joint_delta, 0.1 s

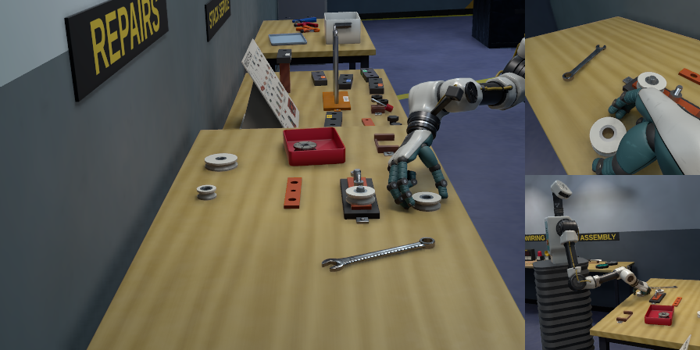R joints -4 17 105 34 -53 27, 460 -232 19, 15 55 -82, 97 -26 0, 69, tips 15 5 125, 24 89 125, 7 89 125, -10 40 66, -22 39 60. Torso joints 441. Base. Camera 1541 541 534, -62 -71 -33, -75 66 -4

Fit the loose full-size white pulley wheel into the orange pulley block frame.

R501500499500499500495t500504500i500494500m499495500r500500500l500500500 B500500500
